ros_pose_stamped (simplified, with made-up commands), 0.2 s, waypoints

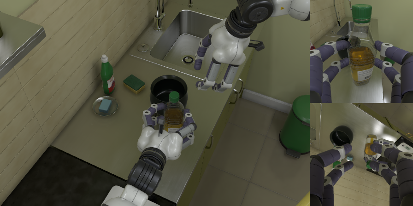R 646 -70 415, 27 12 -96, -76 64 -14, 51, tips 29 -38 235, 29 38 234, -29 38 234, -29 -38 235. L 690 43 233, 49 -82 -29, -86 -51 1, 72, tips 29 46 234, 29 -51 234, -29 -48 234, -29 49 234. Camera 111 616 1302, 49 -41 -77, -66 -75 -2
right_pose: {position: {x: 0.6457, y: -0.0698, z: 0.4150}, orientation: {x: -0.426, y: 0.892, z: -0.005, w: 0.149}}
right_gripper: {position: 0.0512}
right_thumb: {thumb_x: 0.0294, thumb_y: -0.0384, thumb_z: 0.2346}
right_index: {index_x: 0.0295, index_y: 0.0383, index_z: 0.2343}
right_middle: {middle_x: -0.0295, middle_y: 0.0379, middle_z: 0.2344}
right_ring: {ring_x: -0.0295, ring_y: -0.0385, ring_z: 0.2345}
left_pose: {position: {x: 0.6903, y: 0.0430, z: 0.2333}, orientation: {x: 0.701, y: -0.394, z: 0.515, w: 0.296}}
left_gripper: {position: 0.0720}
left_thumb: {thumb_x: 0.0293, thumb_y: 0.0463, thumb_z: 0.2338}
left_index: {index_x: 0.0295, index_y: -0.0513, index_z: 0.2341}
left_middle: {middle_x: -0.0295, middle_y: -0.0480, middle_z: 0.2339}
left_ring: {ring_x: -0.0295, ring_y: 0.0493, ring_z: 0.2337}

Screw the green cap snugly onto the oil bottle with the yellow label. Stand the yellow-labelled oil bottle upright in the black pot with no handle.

right_pose: {position: {x: 0.6300, y: -0.1144, z: 0.4233}, orientation: {x: -0.452, y: 0.875, z: -0.011, w: 0.174}}
right_gripper: {position: 0.0509}
right_thumb: {thumb_x: 0.0287, thumb_y: -0.0387, thumb_z: 0.2345}
right_index: {index_x: 0.0295, index_y: 0.0388, index_z: 0.2344}
right_middle: {middle_x: -0.0295, middle_y: 0.0375, middle_z: 0.2345}
right_ring: {ring_x: -0.0295, ring_y: -0.0381, ring_z: 0.2340}
left_pose: {position: {x: 0.7144, y: 0.0249, z: 0.2743}, orientation: {x: 0.706, y: -0.385, z: 0.519, w: 0.289}}
left_gripper: {position: 0.0570}
left_thumb: {thumb_x: 0.0295, thumb_y: 0.0292, thumb_z: 0.2295}
left_index: {index_x: 0.0295, index_y: -0.0242, index_z: 0.2274}
left_middle: {middle_x: -0.0295, middle_y: -0.0212, middle_z: 0.2261}
left_ring: {ring_x: -0.0295, ring_y: 0.0225, ring_z: 0.2274}
